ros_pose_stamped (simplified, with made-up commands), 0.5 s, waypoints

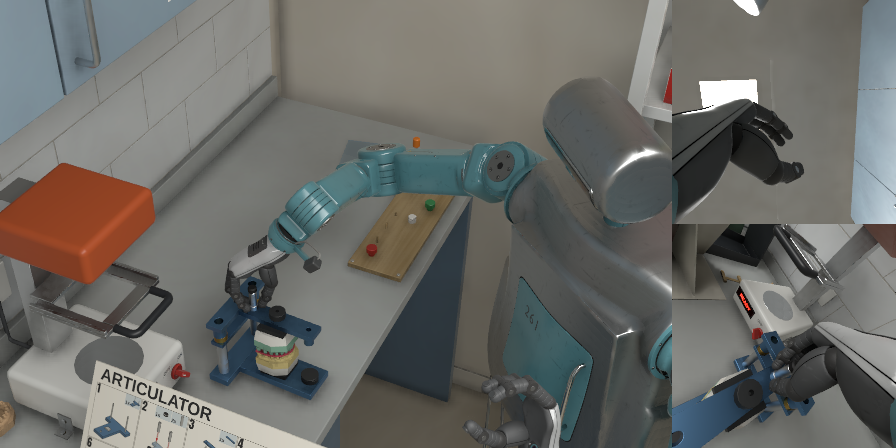R 483 -356 1062, 0 0 -100, 92 -38 0, 11, tips 13 33 124, 24 59 125, 6 60 125. L 384 216 1343, 85 -7 52, 53 9 -84, 36, tips 15 -21 124, 24 -72 126, 6 -72 125. Base. Camera 841 831 2207, -31 -72 -62, -92 40 0
right_pose: {position: {x: 0.4833, y: -0.3562, z: 1.0622}, orientation: {x: 0.831, y: 0.557, z: 0.000, w: 0.001}}
right_gripper: {position: 0.0110}
right_thumb: {thumb_x: 0.0134, thumb_y: 0.0332, thumb_z: 0.1243}
right_index: {index_x: 0.0238, index_y: 0.0590, index_z: 0.1251}
right_middle: {middle_x: 0.0060, middle_y: 0.0595, middle_z: 0.1249}
left_pose: {position: {x: 0.3844, y: 0.2163, z: 1.3435}, orientation: {x: -0.308, y: 0.378, z: -0.602, w: 0.633}}
left_gripper: {position: 0.0361}
left_thumb: {thumb_x: 0.0148, thumb_y: -0.0212, thumb_z: 0.1242}
left_index: {index_x: 0.0238, index_y: -0.0723, index_z: 0.1257}
left_middle: {middle_x: 0.0063, middle_y: -0.0724, middle_z: 0.1253}
base: {forward: 0.0000, left: 0.0000, turn_left: 0.000}

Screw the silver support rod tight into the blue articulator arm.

right_pose: {position: {x: 0.4834, y: -0.3561, z: 1.0655}, orientation: {x: 0.621, y: 0.784, z: -0.002, w: -0.002}}
right_gripper: {position: 0.0187}
right_thumb: {thumb_x: 0.0135, thumb_y: 0.0305, thumb_z: 0.1242}
right_index: {index_x: 0.0236, index_y: 0.0635, index_z: 0.1251}
right_middle: {middle_x: 0.0060, middle_y: 0.0632, middle_z: 0.1250}
left_pose: {position: {x: 0.3841, y: 0.2163, z: 1.3436}, orientation: {x: -0.308, y: 0.378, z: -0.602, w: 0.633}}
base: {forward: 0.0000, left: 0.0002, turn_left: 0.000}
